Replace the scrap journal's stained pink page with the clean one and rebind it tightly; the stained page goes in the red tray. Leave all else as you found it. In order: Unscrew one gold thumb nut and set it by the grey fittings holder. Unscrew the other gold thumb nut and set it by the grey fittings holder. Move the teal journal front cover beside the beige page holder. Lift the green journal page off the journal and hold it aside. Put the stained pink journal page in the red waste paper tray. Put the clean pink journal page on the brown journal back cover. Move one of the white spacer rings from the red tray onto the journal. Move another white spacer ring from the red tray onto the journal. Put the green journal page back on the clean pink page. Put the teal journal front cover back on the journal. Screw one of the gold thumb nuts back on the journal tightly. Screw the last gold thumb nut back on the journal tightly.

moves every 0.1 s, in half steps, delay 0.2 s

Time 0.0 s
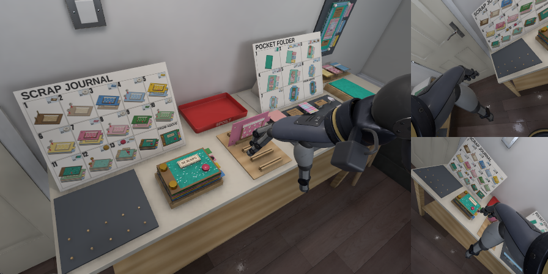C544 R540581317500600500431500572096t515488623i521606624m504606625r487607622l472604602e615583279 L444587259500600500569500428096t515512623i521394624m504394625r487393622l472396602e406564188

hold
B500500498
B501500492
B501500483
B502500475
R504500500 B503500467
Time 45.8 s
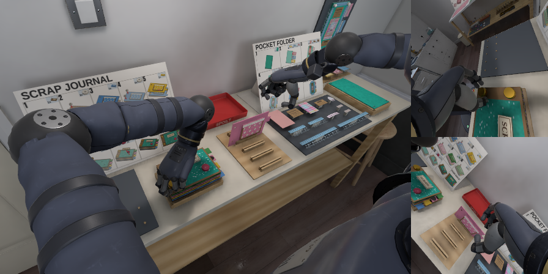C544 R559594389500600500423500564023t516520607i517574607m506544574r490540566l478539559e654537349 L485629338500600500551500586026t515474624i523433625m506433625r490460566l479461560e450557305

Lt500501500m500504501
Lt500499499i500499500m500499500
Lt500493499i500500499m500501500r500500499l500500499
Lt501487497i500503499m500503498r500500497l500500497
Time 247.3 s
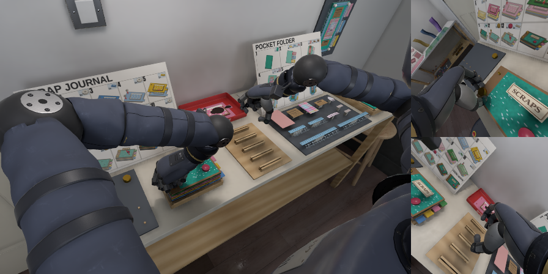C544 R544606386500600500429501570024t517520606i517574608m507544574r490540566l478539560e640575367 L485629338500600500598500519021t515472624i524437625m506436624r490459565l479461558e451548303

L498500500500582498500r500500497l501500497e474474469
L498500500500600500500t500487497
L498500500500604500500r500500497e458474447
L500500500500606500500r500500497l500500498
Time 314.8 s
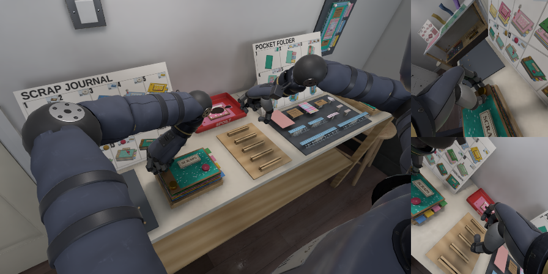C544 R544606386500600500429501570024t517520606i517574608m507544574r490540566l478539560e640575367 L477629353500600500584500554017t515470624i523438625m506439624r490460559l479461553e454555307

L498498500502602500500r500499499l500499499e470464468
L500500498502612500500
L500500498500612500500e452468448
L500500500500612500500r500499499l500499499
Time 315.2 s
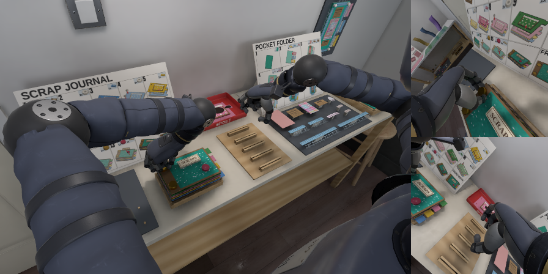C544 R544606386500600500429501570024t517520606i517574608m507544574r490540566l478539560e640575367 L476629353500600500600500503017t515469624i523438625m506438624r490459557l478459552e448550301

L500500500500614500500e442480429
L500500498500614500500
L502500498500612498500e442496414
L502500498500612498500e453494420
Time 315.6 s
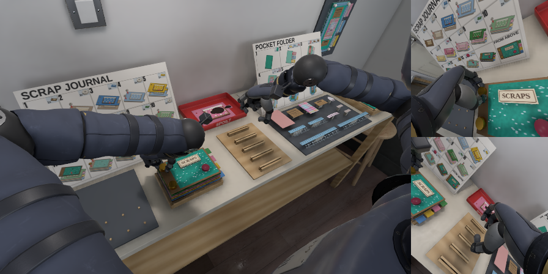C544 R544606386500600500429501570024t517520606i517574608m507544574r490540566l478539560e640575367 L476629353500600499569500428017t515469624i523437625m506438625r490458556l478458551e436546286

L502500498500600498500
L500500500500576498500
L502502500500560498500e502472484
L502502498500554498500e518458502
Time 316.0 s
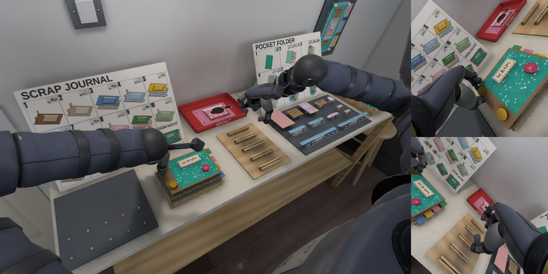C544 R544606386500600500429501570024t517520606i517574608m507544574r490540566l478539560e640575367 L476629353500600499501499400017t515469624i523437625m506438625r490458556l478458551e429544274

L502500498500550498500
L500500500500546500500t503476491r499499500e498502498
L500500500500542500500
L500500500500542498500
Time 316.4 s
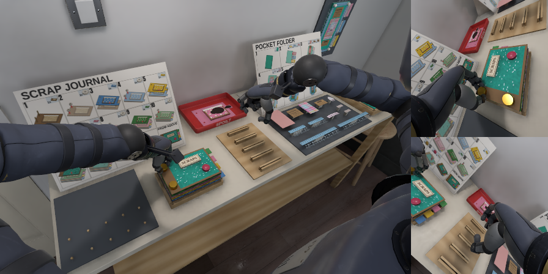C544 R544606386500600500429501570024t517520606i517574608m507544574r490540566l478539560e640575367 L476629353500600499463499407017t514469624i523437625m506437625r490458556l478458551e431538273

L500500500500542500500
L500500498500544500500
L500500498500556500500
L500500498500572500500e498566520
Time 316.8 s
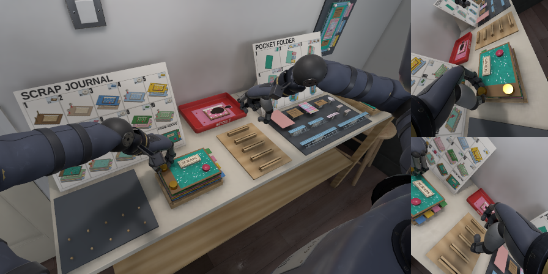C544 R544606386501600500429501570024t517520606i517574608m507544574r490540566l478539560e640575367 L476629353500600499436499423017t514469624i523437625m506438625r489457556l478458551e426551271

L500500498500584498500
L502500498502590498500e522538553
L502500498502592500500
L502500498500592500500
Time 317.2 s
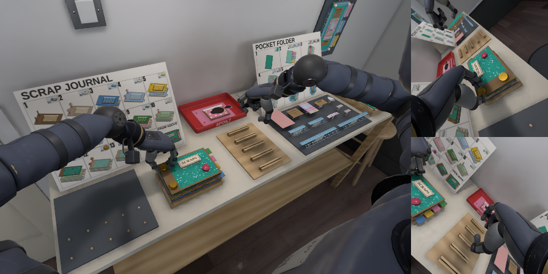C544 R544606386501600500429501571024t517520606i517574608m507544574r490540566l478539560e640575367 L476629353500600499406500466017t514469624i523437625m506438625r489457556l478458551e427563278

L502502498500594500500e549514574
L500502498500594502500
L500500496500594502500
L500502496500594502500e559504565
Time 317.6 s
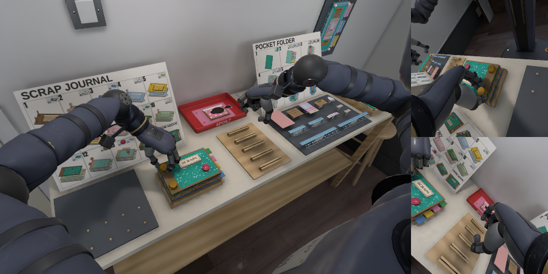C544 R544606386501600500429501570024t517520606i517574608m507544574r490540566l478539560e640576367 L476629353501600501406501533017t515469624i523438625m506438625r489457556l478458551e437567292

L500502496500594502500
L500502496500594502500e553492547
L498502498500594504500
L498502498500594504500e541486531
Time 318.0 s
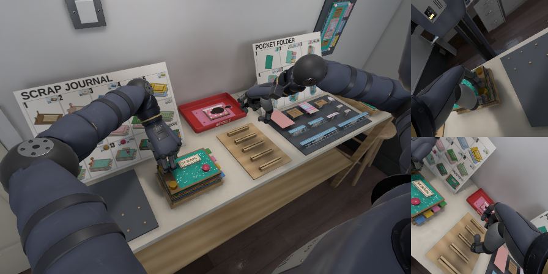C544 R544606386501600500429501570024t517520606i517574608m507544574r490540566l478539560e640575367 L477629353502600501448500585017t516470624i523438625m506439624r489457556l478458551e448567304

L498502498500586502500
L496502498500552502500m500507497
hold
L496502500500504504500t496474490
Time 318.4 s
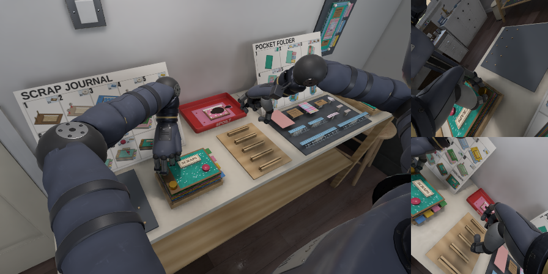C544 R544606386500600500429501570024t517520606i517574608m507544574r490540566l478539560e640575367 L477629353502600500508500600017t519470624i523438625m506440624r489457556l478458551e454565308

hold
hold
L496500498502496502500t497481494i499510497m500505498
L496498498502490502500t499495498i500503499m500502499
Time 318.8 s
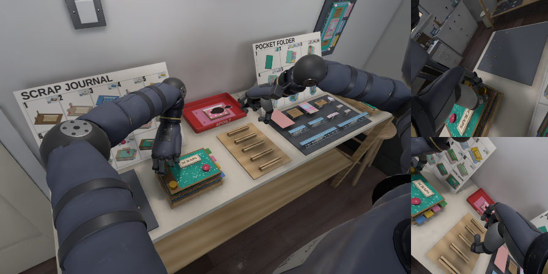C544 R544606386500600500429501570024t517520606i517574608m507544574r490540566l478539560e640575367 L477629353501600499511501599017t519470624i523438625m506440624r489457556l478458551e455565308

L496496500502478502500t500501500i500499500m500499500e495496495
L496498500502462502500t500502500i500498500m500498500
L496498500500440502500t500502500i500496500m500496500
L498500500500422500500t501503500i500495500m500495500e472508481
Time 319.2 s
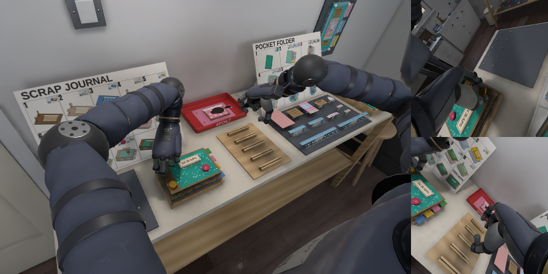C544 R544606386500600500429501570024t517520606i517574608m507544574r490540566l478539560e640576367 L477629353500600500500500600020t519473624i523437625m506439625r489457556l478458551e453565308

L498500500500412500500t499504500i500495500m500493500r500500503l500501501
L498500498500410500500t497503500m500495501r500500504l501502505
Re500498500 L500500498500412500500t497501500m500497501r501504505l501502504e447504451
L500500500502418500500r500502506l501501506
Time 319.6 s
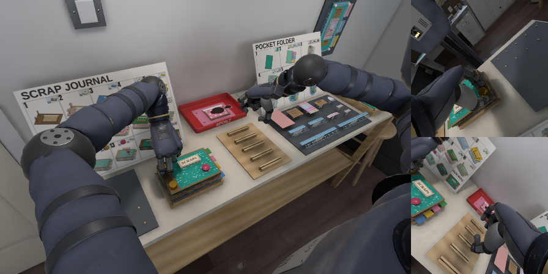C544 R544606386500600500429501570024t517520606i517574608m507544574r490540566l478539560e640575367 L477629353500600499445501584030t518476624i523431625m506432624r489457558l478459551e446567301

L500498500502448500500m500499500r500500503
L500500500500480500500t499500500r500499503l500500504
Lr500500502l500500502
hold
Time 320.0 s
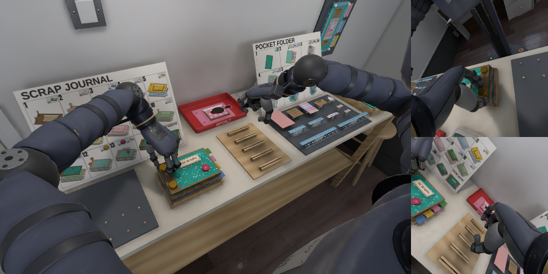C544 R544606386501600500429501570024t517520606i517574608m507544574r490540566l478539560e640575367 L477629353500600500413500549031t516477624i523431625m506430625r490459564l479460558e439567294

Lt500496500i500503500m500504500r500501501
Lt500495500i500504500m500505500
Li500504500m500505500
Lt500496500i500504500m500505500
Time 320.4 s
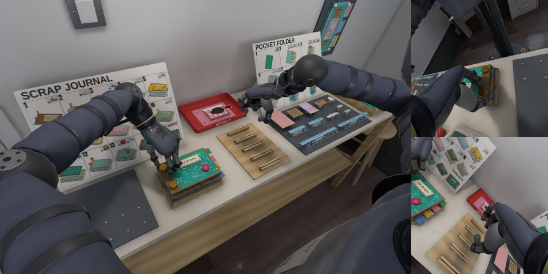C544 R544606386500600500429501570024t517520606i517574608m507544574r490540566l478539560e640575367 L477629353500600499413500549028t515475624i523432625m506432625r490460566l478461559e439567295

Lt500501500i500504500m500505500
Li500504500
Lt500494499i500501500m500502499
Lt501483496i499505498m500506497r500500498l501500498
